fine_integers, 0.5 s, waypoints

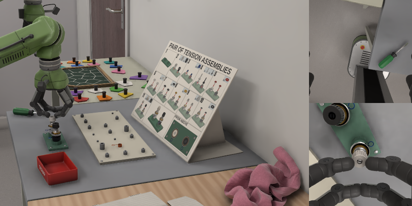R 391 -119 65, 3 6 -100, -92 40 0, 12, tips 19 -14 131, 18 14 131, -18 5 130, -18 -6 130. L 369 198 201, 0 0 -100, 20 -98 0, 126, tips 18 74 147, 18 -74 147, -18 -74 147, -18 74 147. Base. Camera 261 -1535 587, 28 90 -32, 96 -29 2
39091,-11853,6544,-16936,25718,556,1163,1880,-1411,13097,1842,1351,13084,-1842,518,12998,-1842,-629,12985,36907,19806,20110,-31237,-3204,76,12610,1842,7401,14657,1842,-7408,14653,-1842,-7408,14653,-1842,7408,14653,0,0,0

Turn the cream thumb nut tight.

40110,-12941,6439,-5083,30294,253,0,1878,-52,12236,1842,-794,11635,-1842,-1382,11497,-1842,1221,11635,36904,19815,20087,-31233,-3123,68,12610,1842,7402,14657,1842,-7409,14653,-1842,-7409,14653,-1842,7410,14653,25,18,1
